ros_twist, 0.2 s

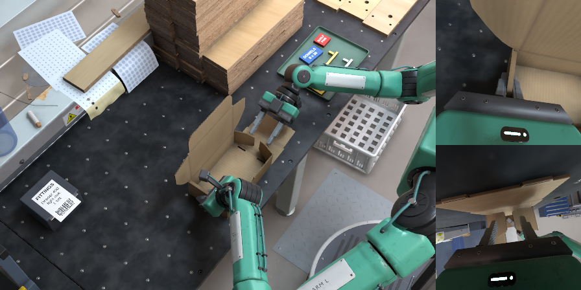R 546 8 899, 12 88 -46, -99 13 0, 51. L 595 264 890, 64 -7 -77, -12 -99 0, 9. Base. Camera 168 876 2308, 28 -46 -84, -87 -50 -2

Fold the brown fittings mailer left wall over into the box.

right_twist: {linear: {x: -0.010, y: 0.128, z: -0.019}, angular: {x: 0.01, y: 0.02, z: -0.05}}
right_gripper: {position: 0.051}
left_twist: {linear: {x: 0.000, y: 0.000, z: 0.000}, angular: {x: 0.00, y: 0.00, z: 0.00}}
left_gripper: {position: 0.000}
cmd_vel: {linear: {x: 0.000, y: 0.000}, angular: {z: 0.00}}
